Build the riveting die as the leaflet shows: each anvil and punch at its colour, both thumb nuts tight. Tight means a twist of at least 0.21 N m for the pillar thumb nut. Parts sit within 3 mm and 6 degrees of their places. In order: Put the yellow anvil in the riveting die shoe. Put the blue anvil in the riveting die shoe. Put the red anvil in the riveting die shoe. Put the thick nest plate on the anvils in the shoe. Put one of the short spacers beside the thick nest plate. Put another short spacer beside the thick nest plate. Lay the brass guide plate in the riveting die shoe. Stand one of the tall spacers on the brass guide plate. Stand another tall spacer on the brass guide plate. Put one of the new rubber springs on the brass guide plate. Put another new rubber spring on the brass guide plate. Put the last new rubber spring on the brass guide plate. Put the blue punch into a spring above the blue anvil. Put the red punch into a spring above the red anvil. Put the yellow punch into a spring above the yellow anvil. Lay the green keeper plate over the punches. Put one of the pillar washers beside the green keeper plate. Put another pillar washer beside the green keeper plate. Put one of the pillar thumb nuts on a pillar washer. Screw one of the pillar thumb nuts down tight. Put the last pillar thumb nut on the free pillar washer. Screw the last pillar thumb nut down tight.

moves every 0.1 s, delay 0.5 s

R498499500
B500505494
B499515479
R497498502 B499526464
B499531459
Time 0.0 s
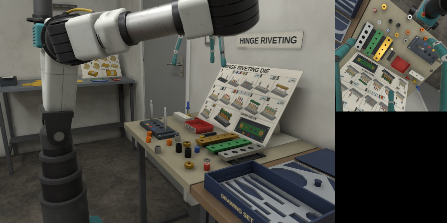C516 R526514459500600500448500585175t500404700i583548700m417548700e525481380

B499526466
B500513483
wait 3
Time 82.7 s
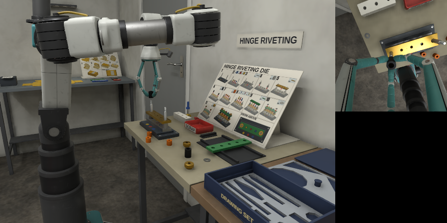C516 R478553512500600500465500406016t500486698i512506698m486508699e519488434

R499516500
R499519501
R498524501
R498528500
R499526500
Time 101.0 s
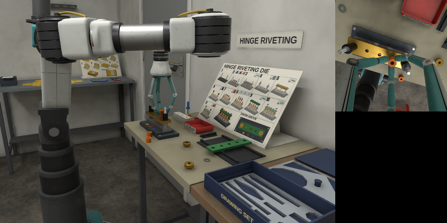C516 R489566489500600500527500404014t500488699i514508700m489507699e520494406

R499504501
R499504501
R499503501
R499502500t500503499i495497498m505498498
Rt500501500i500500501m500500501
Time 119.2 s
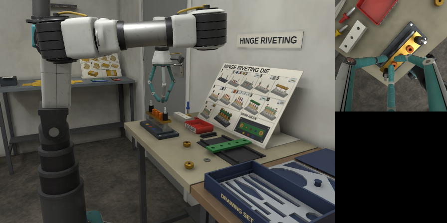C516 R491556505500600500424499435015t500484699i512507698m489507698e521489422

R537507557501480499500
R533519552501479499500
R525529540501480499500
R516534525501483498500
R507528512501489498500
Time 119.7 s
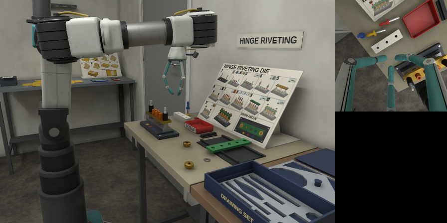C516 R508553529499600499445498417022t500483700i515508700m485509699e518489442

R502516504
R500507501501498499500
hold
hold
hold
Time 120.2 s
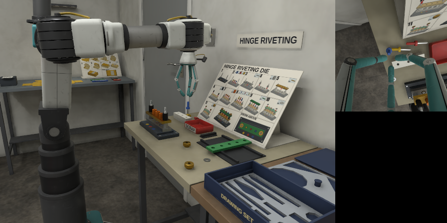C516 R521561549499600498470498405022t500483700i515508700m485509699e511493461

R498506500
R498513500
R498519500
R498520501501499500500
R498515501
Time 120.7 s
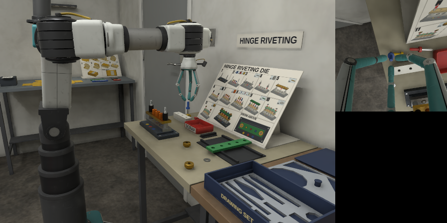C516 R522566550500600499475499403022t500483700i515508700m485509699e511495461

hold
hold
Rt500503500i497499500m502499500
Rt500505500i495498500m504498500
Rt500505500i495498500m504498500
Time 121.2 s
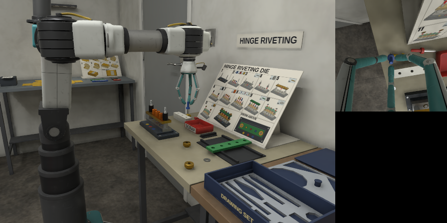C516 R521571550500600500475500403022t500483700i515508700m485509699e511498461

Rt500505500i496497500m504498500
Rt500505500i496497500m504498500
Rt500505500i496497500m504498500
Rt500501500i499500500m500499500
Rt500504498i494497497m505497498
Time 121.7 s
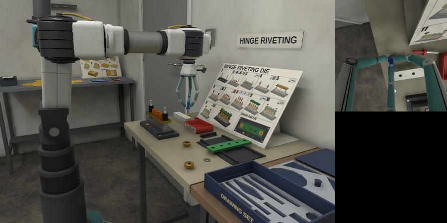C516 R521574550500600500476500403015t500487700i512507700m488507699e511499461

Rt500508496i489494495m510494495
Ri490494496
hold
hold
R498489499500499500500
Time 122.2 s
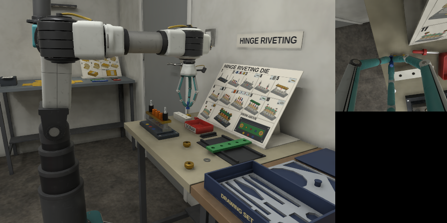C516 R521573550500600500476500403008t500491700i509505700m490506700e511499461

R496479495500498500500
R490467483500495499500
R483462469500493499500
R476465455500492500500
R471472446499492501500
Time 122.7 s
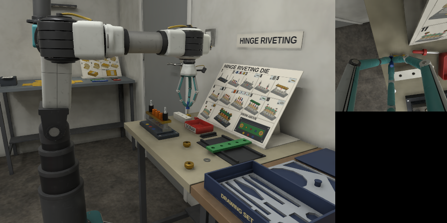C516 R521574550500600500476500403005t500492699i508505699m491505699e511499461

R469479442499493501500
R468481440499493501500e512490447
R467482440499493501500
R467483439499492501500
R467483439499492501500
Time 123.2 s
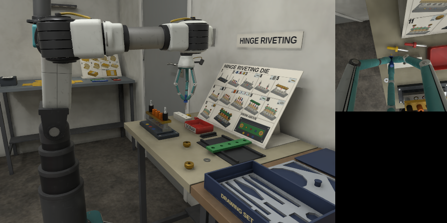C516 R517562542501600501483501402005t500492699i508505699m491505699e515493451

R467483439499492500500
R467483440499492500500
R468484443499493501500
R475494455499494501500
R483503469499495501500
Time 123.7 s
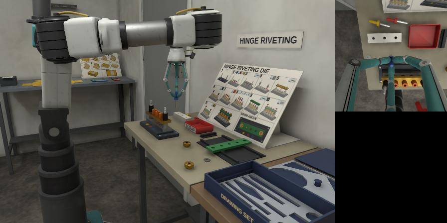C516 R503553514500600501495501400005t500492699i508505699m491505699e520488425

R490507484
hold
Rt500506499i490494496
R498500500499499500500
hold
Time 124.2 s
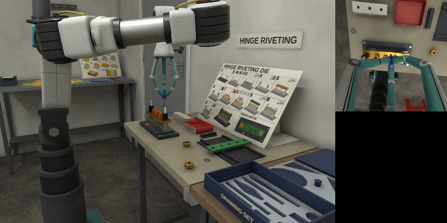C516 R492548493501600502504502400005t500492699i508505699m491505699e520487409

hold
hold
hold
R499500501501500500500
R499501501502500500500
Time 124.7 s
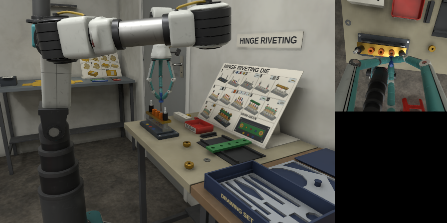C516 R489550489500600501507501400005t500492700i508504699m491505699e520488406

R499502500
R499502500502500499500
R499503500
R498504500
R499505500
R499505501
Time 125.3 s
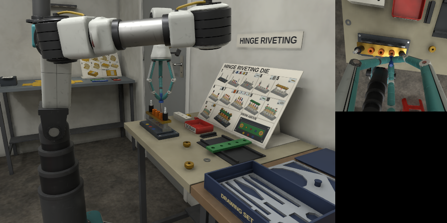C516 R490551489500600502508502400005t500492700i508504699m491505699e520489406

R499505501
R498505501
R498506501
R498506501
R499506500
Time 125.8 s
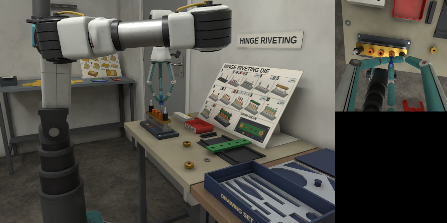C516 R490553489501600503508503400005t500492700i508504699m491505699e519490404

R499505500
R499505500
R499505501
R499506501
R499506501
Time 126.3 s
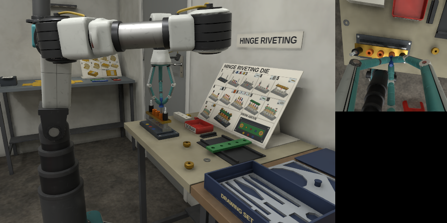C516 R490556489501600503508503400005t500492700i508504699m491505699e520492404

R498506500
R498506500
R498506500t500507497i490495496m509495497
R499505501
R499504501
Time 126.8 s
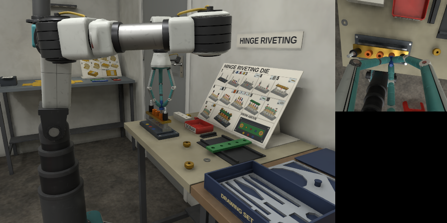C516 R490558489501600503508503400005t500492700i508504699m491505699e520493404

R499503501t500503499i495497498m505497498e499500497
Rt500500501i500499500m500499500e499498497
Rt500499500i501500500m499500500
Rt500498500i501501500m499501500
Rt500498500i502501500m498501500
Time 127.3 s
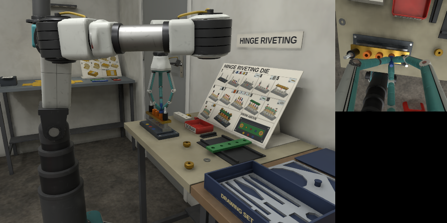C516 R490561489501600503508503400005t500492699i508505699m491506699e520494404

Rt500497500i502501500m498501500
Rt500493500i505503500m495503500
Rm496502500
Rm498501500
hold
hold
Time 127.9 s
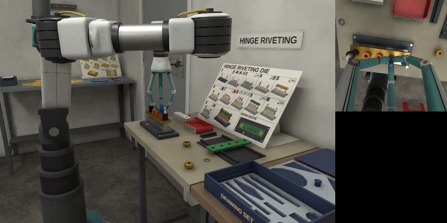C516 R490562489501600503508503400012t500488700i510506700m488507699e520494404

Ri501500500
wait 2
R499490500500501500500
R500479501500503501500t500498500i502502500m498501500
R506465507499506502500t500496500i503502500m496502500
R514458516499509503500m497502500
R527471527498510503500
R536493536498510503500
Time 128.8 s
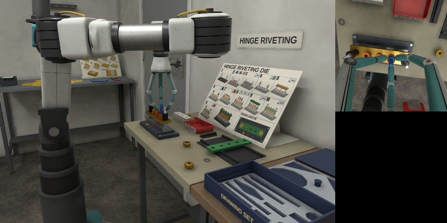C516 R490562489501600503508503400022t500482700i515508700m485509699e520494404

R542513541498509502500
R543525542499509501500
R543531541499508501500
R542533541499508501500
R543533541499507501500
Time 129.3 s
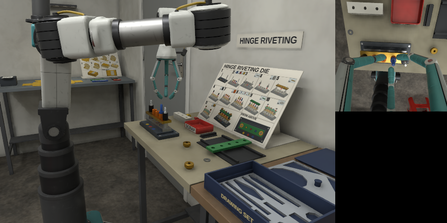C516 R496550494497600502497502400029t500478700i518510700m482511700e520489407

R542534541499507501500
R542534540499507500500
R539534538499508500500
R530531529499507500500
R519527519500505500500
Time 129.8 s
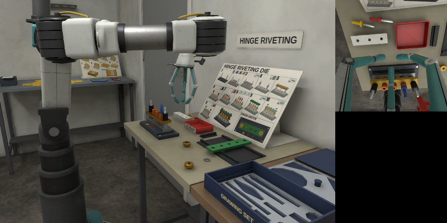C516 R514561511494600499485498401030t500478700i518510700m482511700e521494422

R509518509
hold
hold
hold
hold
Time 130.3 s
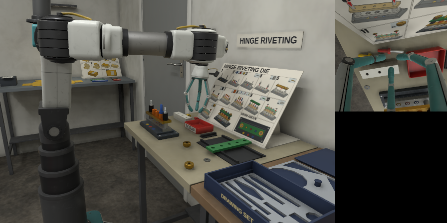C516 R530575526491600497475495403030t500478700i518510700m482511700e519501439

R498506501
R498512501500501499500
R498518501
R499518501499501500500
R499513500499501500500
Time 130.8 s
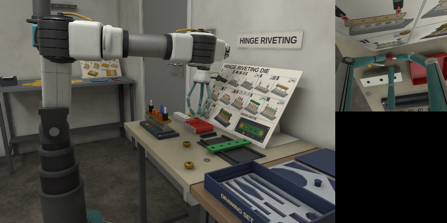C516 R531578527491600498474496404030t500478700i518510700m482511700e518503441

hold
hold
Rt500503500i497498500m502498500
Rt500506500i495497500m504497500
Rm504498500
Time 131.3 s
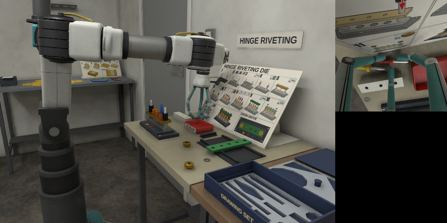C516 R531584527492600498473496404030t500478700i518510700m482511700e518505442

Rt500504499i496498499m504498499
Rt500507498i491495497m509495497
Rt500510496i488493495m513493495
Rt500508497m513492495
Rt500507498i491498497m515491495
Rt500506499i491499498
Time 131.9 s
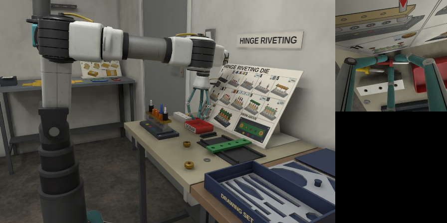C516 R531585527492600497472495404021t500483700i514508700m485509700e517506442

Rm513491496
Ri490500497
hold
hold
R498491501
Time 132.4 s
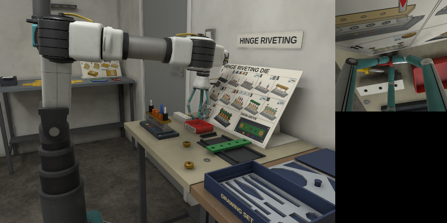C516 R531585527492600497472495404013t500488698i510504698m486508699e517506442

R495481501
R487467502500499500500t500505498i491500497m514491494
R475459503e502479498
R461463505500499500500
R449474506500499500500i491501498
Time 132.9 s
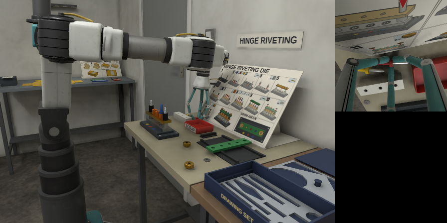C516 R531585527492600497472495404013t500489698i509505698m485508700e517506442

R440488507500498500500
R438500507
R444515507
R454528506499499501500
R469533504
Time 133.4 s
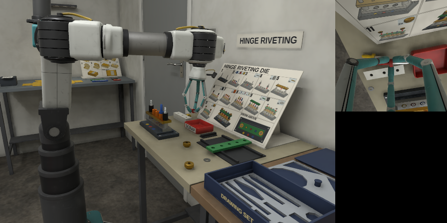C516 R523573529492600498473496404013t500489698i509505698m485508700e518499442

R482530502t499504499i491501498m515491494
R492520501500499500500
R497512500
R498507500
R499506500t499503499i494501498m512493495
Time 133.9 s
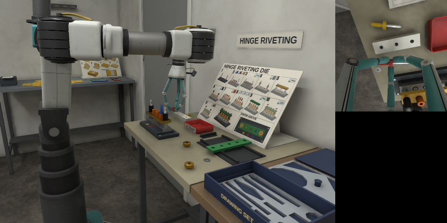C516 R502575531492600498475496403013t500489698i509505698m485508700e517501445

Rt500501500i498500500m504498499
Rt500499500i501500500m499500500
Rt500499500i501501500m499500500
Rt500498500i502502500m499501500
Rt500497500i502502500m499501500
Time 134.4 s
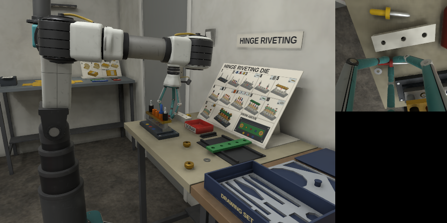C516 R498584532492600497476495403013t500489698i509505699m485508700e517506446

Rt500494500i506504500m496503499
Rt500492500i508505500m495503499
Rt500493501m497502500
Ri504502501m500500501
Rm501499500
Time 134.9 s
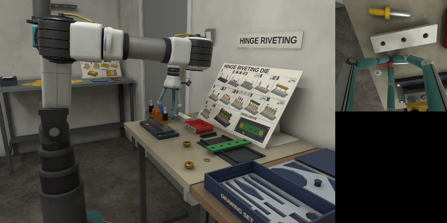C516 R498585532492600497476495403017t500487698i511506699m483509700e517507446

hold
hold
R498496501497501497500
R497493502494501493500i499500500m501500500
R495488503490501489500t500504499i494496498m506497498
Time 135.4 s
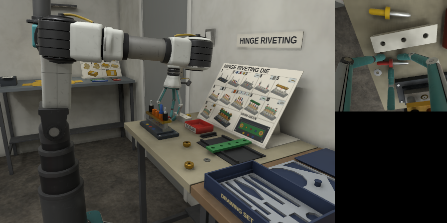C516 R498585532492600497476495403034t500477699i520512700m479512700e517507446

R494486504488502486500t500501500i499499500m502499500
R493484505486502484500t500504499i495497499m504498499
R493484504485502483500t500499501i502501501m498501501
R492486505485502483500
R493490505485502482500e473477544
R493495504486502482500i501501500e469478547
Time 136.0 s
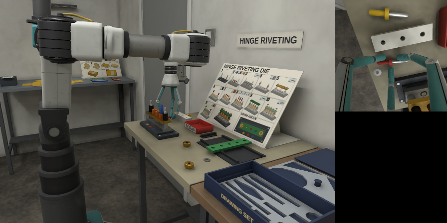C516 R498583532500599490474490404027t500479699i517510699m483510699e515504450

R494500504486502483500e468484543
R495504503488501485500
R497505502490501487500
R498504501
hold
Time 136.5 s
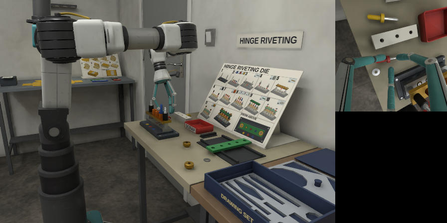C516 R497578532522593469468477408029t500479700i518510700m482510699e507495469

hold
hold
hold
hold
hold
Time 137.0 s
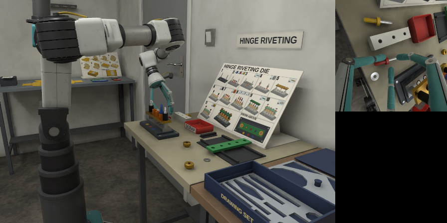C516 R497579532537581456461470413029t500479700i518511699m482510699e496491483

hold
R499500499
hold
hold
R499499500
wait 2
R499505500
R498512500
R498516500
R499514501t500504500i498499500m502499500
R499510501t500506500i496498500m504498500
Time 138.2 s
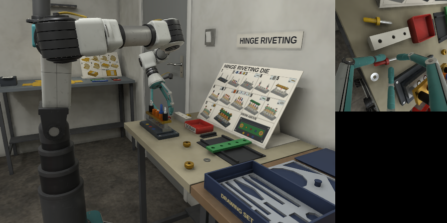C516 R497579532537581456461470413029t500479700i518511699m482510699e496491484

R499506500t500506500i496498500m504498500
Rt500506500i496498500m504498500
Rt500505500i496498500m504498500
Rt500501500i496497500m500499500
Ri496497500m499499500
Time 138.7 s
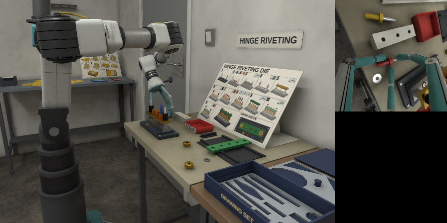C516 R497584532537581456461470413026t500481700i517510699m483510699e495494484

Rt500503499i498499499m502497499
Rt500508498i493497497m508494497
Rt500511497i490495496m512492496
Rt500509497i490494496
R499496499501500502500i490494496
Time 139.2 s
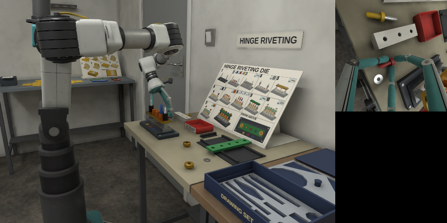C516 R497585532538581456461470413016t500487700i512507700m486509700e495495485

R500489498503499505500t500505498i493496497m507494497
R500480495507497510500
R500473490510496514500i493497498
R499469484512495518500t500507498m508494497
R498469479513494519500i492496498m510494497
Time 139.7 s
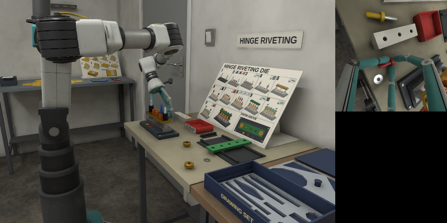C516 R497585532537581456461470413013t500489699i511507699m487509699e495495484

R498470476514494519500t500508497i491495496m511493496
R497472474515494519500
R497473473515494519500t500508497i490495496m511492496
R496473472515494519500
R496474472515494518500
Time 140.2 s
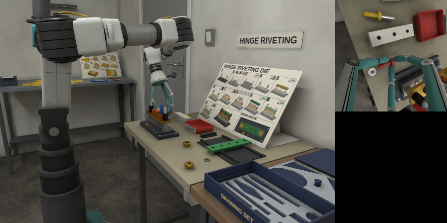C516 R496577529525591467470475408014t500489699i511507699m487509699e504490473

R496474472515494518500
R496475473516493517500
R496475473516493517500
R496475473516493517500
R496476473517494516500
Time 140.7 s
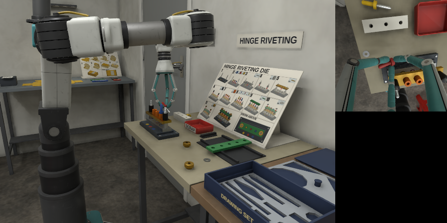C516 R493567520500599490484490402013t500489699i511507699m487509699e517489445

R496477473517494516500
R496478473518494516500
R497481475518494516500
R497486477518495515500
R498493479518495515500
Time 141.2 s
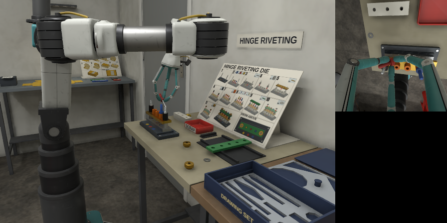C516 R490555509474595515494514401013t500489699i511507699m487509699e520497411

R498499482519495515500
R498507486520495514500
R499514489520496514500t500506498i492496497m510494496
R499519492518496513500t500505499i494497498m508495497
R500521495516497511500e483526479
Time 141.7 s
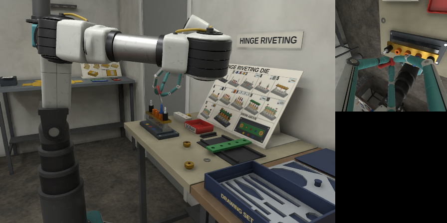C516 R488547500453581535496538408013t500489699i511507699m487509699e515507388

R500518497512498508500m509494497
hold
R499504500503500502500
hold
hold
